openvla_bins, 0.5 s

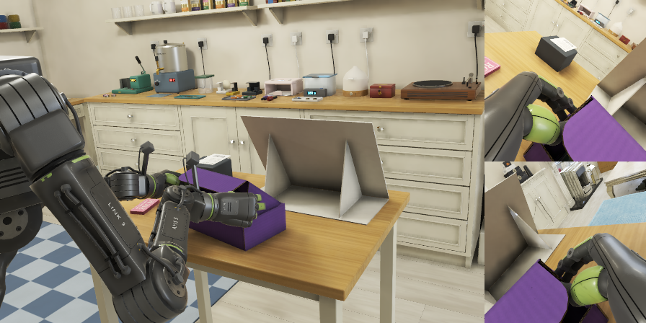R 23 101 1118, 31 12 94, 95 1 -32, 1, tips 15 37 125, 24 53 124, 7 53 126, -10 43 56, -22 42 51. L -131 69 1270, 90 26 36, 29 25 -92, 3, tips 16 -37 124, 25 -56 126, 6 -54 124, -10 -43 56, -22 -42 51. Base. Camera 1335, -8 -95 -29

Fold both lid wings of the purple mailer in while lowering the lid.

129 128 128 128 128 128 0 128 129 127 128 128 128 129 129 129 128 128 128 128 128 128 128 129 128 128 128 128 46 127 133 128 127 121 127 128 122 129 129 130 133 128 130 133 128 128 128
